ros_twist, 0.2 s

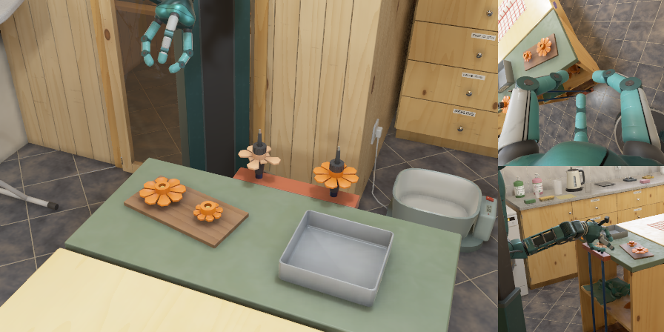R 398 -306 1039, 51 -49 -71, -76 14 -64, 44, tips 0 -31 152, 26 15 153, -26 15 153. Base. Camera 1562 -609 1576, -75 33 -57, 40 92 1

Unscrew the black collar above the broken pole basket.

twist: {linear: {x: 0.000, y: 0.000, z: 0.000}, angular: {x: 0.00, y: 0.00, z: 0.00}}
gripper: {position: 0.045}
thumb: {thumb_x: 0.000, thumb_y: 0.000, thumb_z: 0.000}
index: {index_x: 0.000, index_y: 0.000, index_z: 0.000}
middle: {middle_x: 0.000, middle_y: 0.000, middle_z: 0.000}
cmd_vel: {linear: {x: 0.022, y: 0.000}, angular: {z: 0.03}}
